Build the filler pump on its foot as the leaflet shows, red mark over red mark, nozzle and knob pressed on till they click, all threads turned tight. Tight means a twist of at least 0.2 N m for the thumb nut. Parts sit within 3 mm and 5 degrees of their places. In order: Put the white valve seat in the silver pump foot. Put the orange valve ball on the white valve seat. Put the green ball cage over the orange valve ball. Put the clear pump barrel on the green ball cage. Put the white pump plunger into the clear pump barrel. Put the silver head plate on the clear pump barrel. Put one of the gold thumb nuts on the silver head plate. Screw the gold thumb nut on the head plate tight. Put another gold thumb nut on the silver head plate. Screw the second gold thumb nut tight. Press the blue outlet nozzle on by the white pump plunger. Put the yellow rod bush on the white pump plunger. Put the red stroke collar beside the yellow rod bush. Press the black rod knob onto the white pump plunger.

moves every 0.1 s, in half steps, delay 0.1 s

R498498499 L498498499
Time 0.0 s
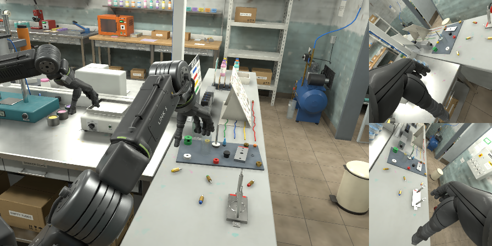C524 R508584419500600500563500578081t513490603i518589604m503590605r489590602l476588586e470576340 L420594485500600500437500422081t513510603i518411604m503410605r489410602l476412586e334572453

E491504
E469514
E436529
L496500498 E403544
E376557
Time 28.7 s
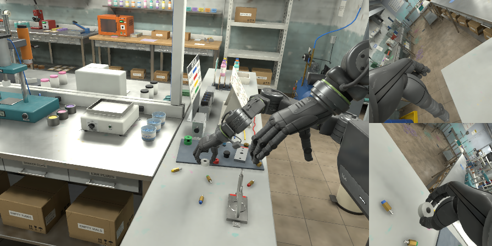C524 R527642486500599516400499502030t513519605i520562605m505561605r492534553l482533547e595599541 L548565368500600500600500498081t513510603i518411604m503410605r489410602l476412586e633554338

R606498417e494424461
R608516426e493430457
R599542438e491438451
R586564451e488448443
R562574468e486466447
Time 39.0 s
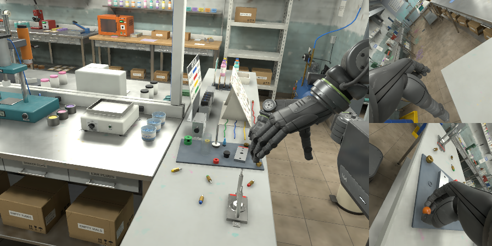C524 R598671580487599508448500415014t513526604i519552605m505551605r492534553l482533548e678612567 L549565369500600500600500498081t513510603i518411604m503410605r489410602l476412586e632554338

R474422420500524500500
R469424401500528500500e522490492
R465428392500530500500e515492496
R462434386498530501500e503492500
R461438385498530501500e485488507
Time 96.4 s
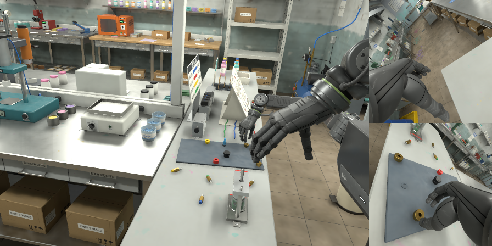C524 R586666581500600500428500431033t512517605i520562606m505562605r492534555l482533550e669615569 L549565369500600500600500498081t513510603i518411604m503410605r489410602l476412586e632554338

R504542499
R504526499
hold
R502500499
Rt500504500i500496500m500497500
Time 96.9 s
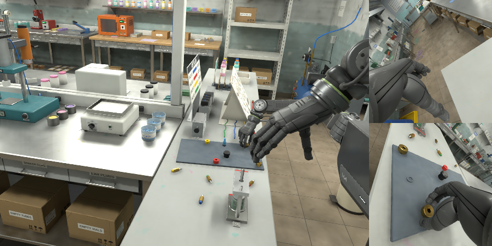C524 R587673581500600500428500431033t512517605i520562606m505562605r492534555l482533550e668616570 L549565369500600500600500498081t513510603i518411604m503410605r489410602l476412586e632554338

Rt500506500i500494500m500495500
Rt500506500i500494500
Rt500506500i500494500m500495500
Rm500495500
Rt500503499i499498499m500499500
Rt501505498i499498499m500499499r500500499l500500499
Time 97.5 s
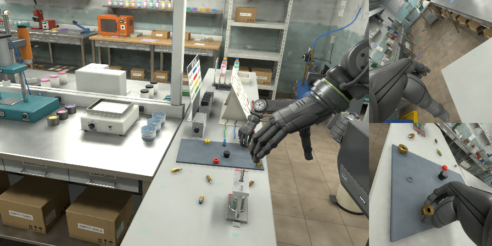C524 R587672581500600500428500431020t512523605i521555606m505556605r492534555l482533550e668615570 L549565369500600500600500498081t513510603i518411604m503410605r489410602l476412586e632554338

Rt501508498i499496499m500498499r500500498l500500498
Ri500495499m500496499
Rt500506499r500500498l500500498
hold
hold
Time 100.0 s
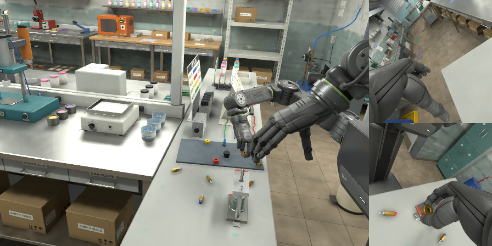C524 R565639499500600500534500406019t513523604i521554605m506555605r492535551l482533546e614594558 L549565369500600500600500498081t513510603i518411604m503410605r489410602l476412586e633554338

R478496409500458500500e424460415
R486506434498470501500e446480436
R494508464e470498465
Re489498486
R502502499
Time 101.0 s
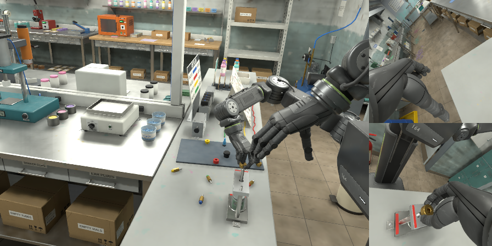C524 R560638477500600500563500422019t513523605i521554605m506555605r492535551l482533546e598587541 L549565368500600500600500498081t513510603i518411604m503410605r489410602l476412586e633554338

hold
R503498503
hold
hold
R504504502
R504510502
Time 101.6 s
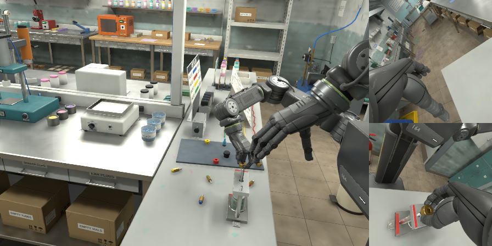C524 R560637477500600500563500422019t513523605i521554605m506555605r492535551l482533546e598587541 L549565368500600500600500498081t513510603i518411604m503410605r489410602l476412586e633554338

R504514502
R503516500
R503516500
R503514500
R504508502
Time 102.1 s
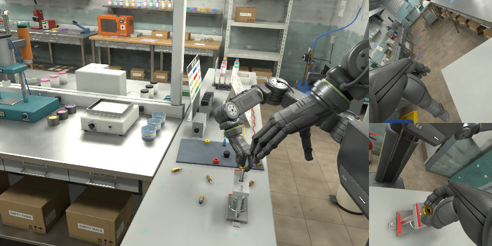C524 R560641477500600500563500422019t513523605i521554605m506555605r492535551l482533546e598589542 L549565368500600500600500498081t513510603i518411604m503410605r489410602l476412586e633554338

R504504502
hold
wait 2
R501500502500518500500t502509498i499496499m500496498
R501500502500542500500t502514497i498494499m500494498r500500499l500501499
R501498502501576502500t502515496i498493498r500501498e544488542
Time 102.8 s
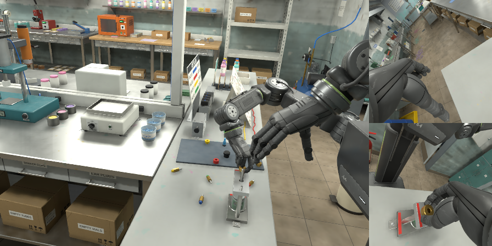C524 R560642477500600500561500420019t512523605i521554605m506555605r492535551l482533546e598589542 L548565368500600500600500498081t513510603i518411604m503410605r489410602l476412586e633554338

R503498503501604502500m499494498l500501498
R503498500500620500500i499492498r500501498e569468550
R503500500498626501500m499493497e569468544
R501500502498626501500e558474533
R503498500498624501500
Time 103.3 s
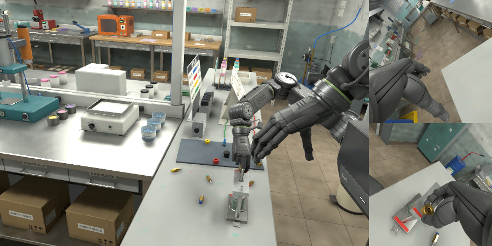C524 R560642477500600501490502401018t512525605i521554606m505555605r492536548l482534544e611585552 L549565368500600500600500498081t513510603i518411604m503410605r489410602l476412586e633554338

R503498500498620501500e525474506
R503498500498618501500r499501499l500501499e503494500
R501498502500620503500
R501498502500626503500
R500498500501628504500t503512497i498491497
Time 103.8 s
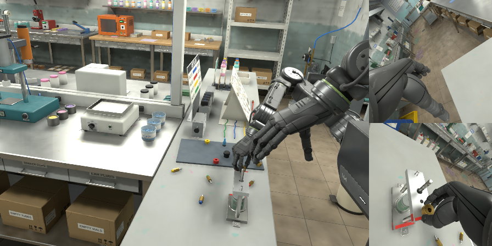C524 R560642477502600501415502448018t512525604i521554606m505556605r491536547l482535543e615581554 L548565368500600500600500498081t513510603i518411604m503410605r489410602l476412586e633554338

R500498500501630504500e436442408
R500498500501628502500e444412376
R503498500503628500500e461386344
R504498502503630500500e481382320
R503498503504628502500e497398312
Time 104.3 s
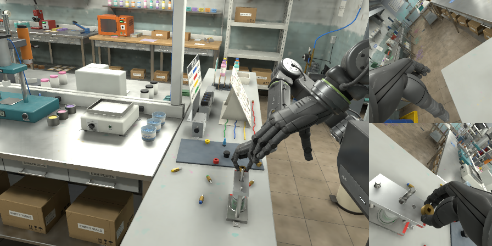C524 R560642477501600499409502541018t512524605i521554606m505555605r491536547l482535543e604566533 L548565369500600500600500498081t513510603i518411604m503410605r489410602l476412586e633554338

R503496503504600502500e504432353
hold
R503498503501520502500
hold
hold
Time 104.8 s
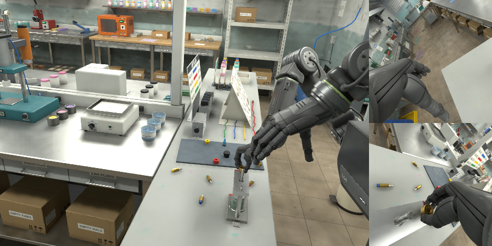C524 R560642477500600500451500587018t513524605i521554606m505554605r491536547l482535543e604552507 L548565368500600500600500498081t513510603i518411604m503410605r489410602l476412586e633554338

R504498502500484500500t501512497i498493498m500496499
R503500503500464500500t500506498i499497499m500498499
R503500503500426500500t500499500i501500500m500500499
R504500502499394498500i500501500m500501500e515530614
R504500502499372498500t500498500i500502500m500502500e513576666
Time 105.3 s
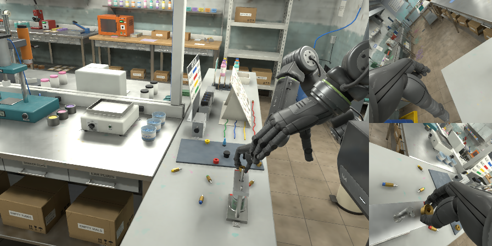C524 R560642477500600500436500576019t513523605i520554606m505554605r491536547l482535543e606551511 L548565368500600500600500498081t513510603i518411604m503410605r489410602l476412586e633554338

R503500500497366500500t499498500i500502500m500502500e516622692
R501500502498364501500t500496500i500503500m500504500e530644681
R501500502500364503500t500496500i500504499m501505500r500498502l500498502e543640653
R501500504500366503500i499503499m501505500r500499503l500499502
R501498504498368501500t500499500m501501501r500499504l500499504
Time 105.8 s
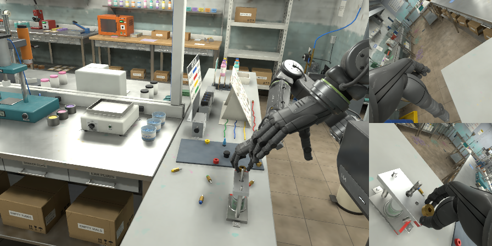C524 R560642477502600501401502486028t513519605i521559606m505559605r491536547l482535543e611574547 L548565369500600500600500498081t513510603i518411604m503410605r489410602l476412586e633554338

R500498503496370501500m500499500r500499503e521566542
R497496500496372501500i500499500r501498504l501498503
R497498500496370501500m500499500l501499503
R499498498497366500500t499503499m500499500r500500504l501499503
R502498496496362498500t499507499i500496500m500496500
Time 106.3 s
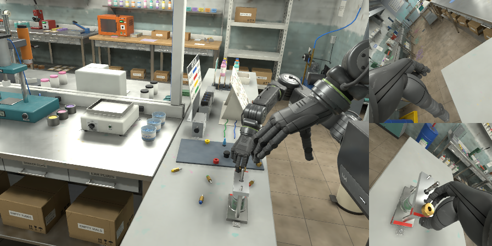C524 R560642478500600502458502409030t513518605i520560605m505560605r492533553l482533548e614589556 L549565369500600500600500498081t513510603i518411604m503410605r489410602l476412586e633554338

R503498495496366498500m500495500
Rt500504500m500495500e450516461
R503498497497480500500t500499500i500501500m500499500
R503498500501552502500t501505499i500499500m500500499r500500499l500500499
R504498502501600502500t501509497i499497499m500497498r500500497l500500498e557476542
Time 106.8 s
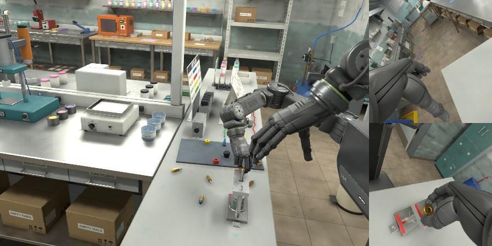C524 R560642477500600500532500405021t513522605i520557605m505556605r491534556l482533550e603595549 L548565368500600500600500498081t513510603i518411604m503410605r489410602l476412586e633554338

R504498502501624502500t501511497i499495499m500496498l501500498
R503496500498632501500l501500498
R504496499498632501500t502509498i499495499m500494498r500500498l501501498
R504496499497632503500r500500498e521466504
R503496497497632503500r500500498l500500498
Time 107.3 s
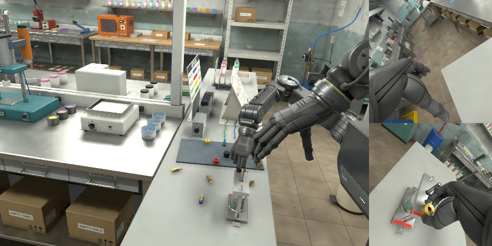C524 R560643478501600502449502414019t512525604i520557605m505557605r492534553l483533548e615588556 L549565368500600500600500498081t513510603i518411604m503410605r489410602l476412586e633554338

R502496499498634504500i500494499r500500498l500500498
R500496497500636503500e444450437
R500496497500636503500r500500498l500500498e435426406
R500496497501636504500e440392371
R502496499503636503500e456372340
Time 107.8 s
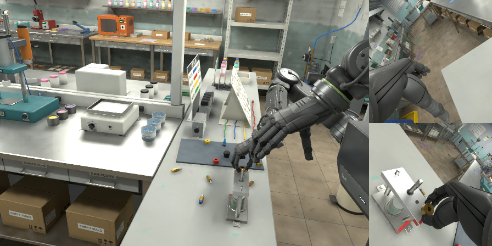C524 R560643477502600499400502498019t512525604i520556605m506556604r492534550l482533545e608579548 L549565369500600500600500498081t513510603i518411604m503410605r489410602l476412586e633554338

R500496500504636502500t503509498r500501498l500501499e474372318
R501496502504636502500e492390311
R501496502504604502500e500426351
R501494502503560503500i499496499m499496499
R500496503501512502500t501504499i499498499m500498499
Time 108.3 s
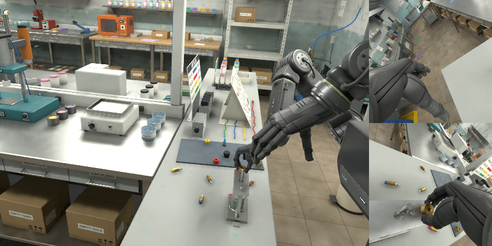C524 R560643477501600500443501582019t512524604i520556605m506555604r492535548l482534543e603555513 L549565368500600500600500498081t513510603i518411604m503410605r489410602l476412586e633554338

R501498504501480502500t500499500i500500499m501500500
R501498504500440500500t500499500i500501500m501501500
R501498502500404500500t500499500i500502500m500502500
R503500500500376500500t500499500i500503501m500503500e527540632
R504500502498366501500t500498500e524590673
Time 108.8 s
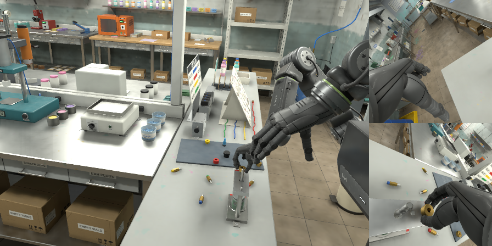C524 R560642477501600500433500574022t512522604i520557605m506556605r492535548l482534543e605553515 L549565368500600500600500498081t513510603i518411604m503410605r489410602l476412586e633554338

R504500502497364500500e528634688
R501498504498364501500t500499500e539646666
R501498504498366501500
R501498504498366501500t500499500r500500502l500499502
R501498502497370503500r500499503l500499504e527572553
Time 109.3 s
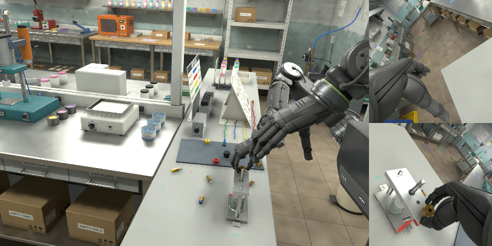C524 R560643477502600501404502472026t512520604i520559606m506559605r492535548l482534543e612577550 L548565369500600500600500498081t513510603i518411604m503410605r489410602l476412586e633554338

R498496501497372503500t501499500e502582534
R498498501496374501500
R498500501497370500500r500500502
R500500500496366498500t500505500i500494500m499496501r500500505l501500503
R503498497497362500500
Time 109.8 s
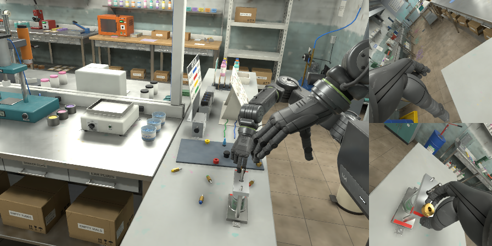C524 R560643478501600502470502405027t513520604i520559606m506559605r492534551l482533547e612592556 L549565369500600500600500498081t513510603i518411604m503410605r489410602l476412586e633554338

R503496497494390499500m500501500e437522451
R503498497497454500500i499497499m500499499
R503498500498524501500t501506498i499497498m500498498r500500499l500500499
R504498502501584502500t501511496i499495498m500495498r500500497l500500498e547482536
R504498502501616502500m500495499
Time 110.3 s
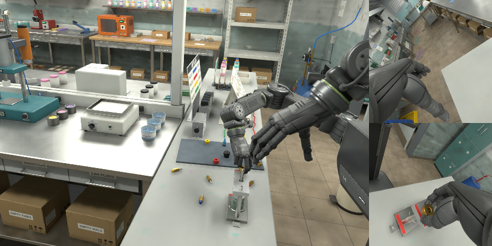C524 R560643477500600500528500404021t513523605i520555605m505557605r492534555l482533550e604596550 L548565368500600500600500498081t513510603i518411604m503410605r489410602l476412586e633554338

R503498500500630500500t502510497i499494499m500495499l501500498
R502498499498634501500t502509498r500500498l501500498e549456522
R502496499497632503500r500500498
R502496499497630503500r500500498l500500498
R502498499498632501500
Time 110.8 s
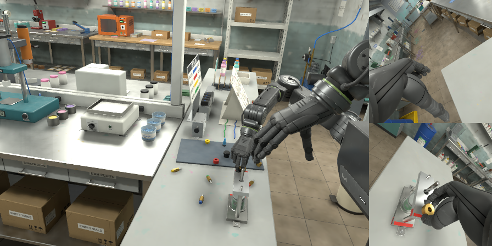C524 R560643478501600501438502421018t512525604i520555605m505556605r492534551l483533547e615588557 L549565368500600500600500498081t513510603i518411604m503410605r489410602l476412586e633554338

R500498500500634503500r500500498l500500498e453450445
R500496500500636503500
R502496499500636503500e435414391
R502498499500636503500r500501498l500501499e447386358
R501498502501636502500e466368327
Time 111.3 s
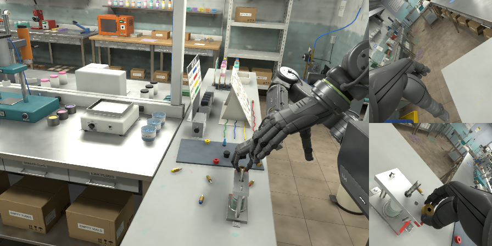C524 R560643477501600500401501510018t513525604i520555605m505556605r492533549l482533544e606577545 L549565368500600500600500498081t513510603i518411604m503410605r489410602l476412586e633554338

R503498503503636500500e486380314
R503496503503620500500e499412334
R501496502501578502500r499501499l500501499
R503496503
hold
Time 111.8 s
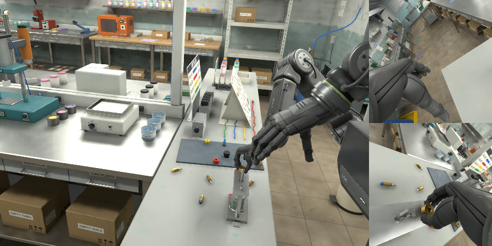C524 R560643477500600500448500586018t513524604i520555606m505556605r492534547l482534543e602554511 L548565368500600500600500498081t513510603i518411604m503410605r489410602l476412586e633554338

hold
hold
R503498500500484500500t500507498i499497499m500498499r500501500e511488494
R503498503500464500500t500501500i500499500m500499500r500501500
R503498503500426500500t500499500i500501500m500501500r500499500
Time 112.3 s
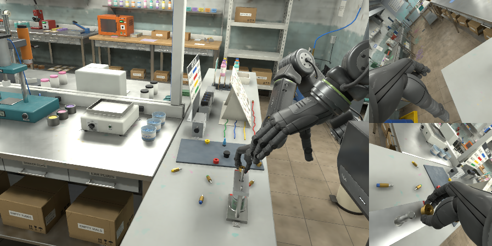C524 R560643477500600500452500587019t513524604i520554605m505555605r491535547l482535543e603554509 L548565368500600500600500498081t513510603i518411604m503410605r489410602l476412586e633554338

R503498503500394500500t500498500i500501500m500502500r500499500e522520600
R503500500499372498500t499498500i500502500m500503500e519564657
R503500500497364500500t499498500i500503500m500503500e520612687
R503500503498364501500t500498500i500503500e528646685
R501498504498364504500m500501500e543642655
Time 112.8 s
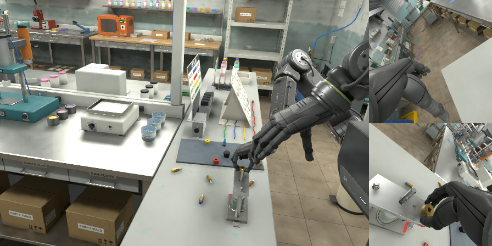C524 R560643477502600500404502527025t513521604i520557606m505558605r492535547l482535543e608561532 L549565368500600500600500498081t513510603i518411604m503410605r489410602l476412586e633554338

R502500506500366503500t500499500i500502500r500500502l500499503
R501500504498368501500r500499505
R500498500497372503500r500499504l501498505e521564542
R497496500496374501500e496580527
R498498501496372501500r500500502l501499503
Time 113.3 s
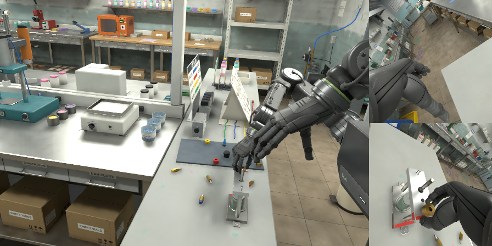C524 R560643477501600502426502432028t513519604i520560606m505559605r492534551l482534546e615583555 L549565369500600500600500498081t513510603i518411604m503410605r489410602l476412586e633554338

R500498503496368498500t500501500i499497499r500500504l500500503
R503498500496364498500t500505500i499493499m500496500l500500502
R503498497497364500500i500494500
R502498496497408500500t500505500i500501500m500496500e449512459
R502498499497474500500t500502499i500500499m500500499
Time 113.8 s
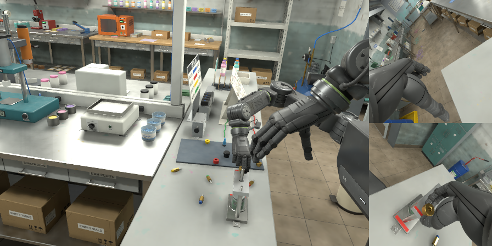C524 R560643478500600501517501402022t513523604i520557605m505558605r492534555l482533550e606596552 L548565369500600500600500498081t513510603i518411604m503410605r489410602l476412586e633554338

R503498500500546500500t500507498i499498499m500499499r500501498l500500498
R504498502501596502500t500511497i499495499m500497499r500500497
R504498502500624500500t500510497m500496499l501500498e564474544
R503498500498632501500t502510498i499495499m500495499r500500498l501501498
R502498499498632501500i499494499m500494498r500500498
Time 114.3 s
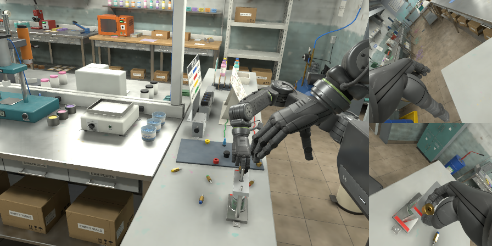C524 R560643478500600501499501400019t512525604i520556605m505557605r492534553l482533548e610594555 L549565369500600500600500498081t513510603i518411604m503410605r489410602l476412586e633554338

R503498497498630501500t502508498r500500498l500500498
R502498499498630501500r500500498l500500498e496454483
R502498499498634501500r500500498
R500496500500636503500
R500496497500636503500i499494498r500501498l500501498e436430411
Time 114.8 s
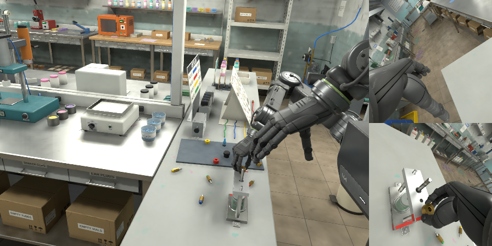C524 R560643478502600501410502456019t513525604i520556605m505556605r492534550l482534545e614584554 L549565368500600500600500498081t513510603i518411604m503410605r489410602l476412586e633554338

R500498497500636503500e440394374
R502498499501636502500e456368340
R501498502504636502500e474368318
R503496503504636502500t503510497r500501499l500501499e491388310
R503496503504610502500e501424345
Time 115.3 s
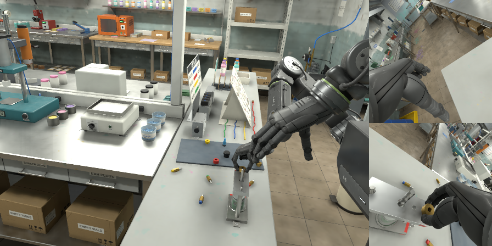C524 R560643477501600499416501554019t513525604i520555605m505556604r492535548l482535543e603563528 L548565369500600500600500498081t513510603i518411604m503410605r489410602l476412586e633554338

R501496502501564502500m500496499
R501496504500516500500t500505499i500498500m500498500
R501498504500480500500t500499500i500499500m500499500r500499501l500499501
R501498504500444500500t500499500i500501500m500501500e518494535
R501500502500406500500t500499500i500502500m500503500e523506579
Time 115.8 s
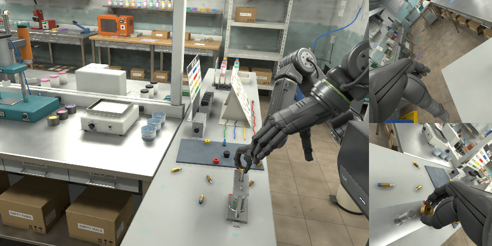C524 R560643477500600500447500585020t514523604i520555605m505555605r492535547l482535543e603553509 L549565368500600500600500498081t513510603i518411604m503410605r489410602l476412586e633554338

R503500500499378498500t499499500i500503500m500503500e521546637
R506500501497366500500i500502500e519596683
R504500502498362501500t499499500e526636692
R502498506497362503500e542642667
R502498506500364503500
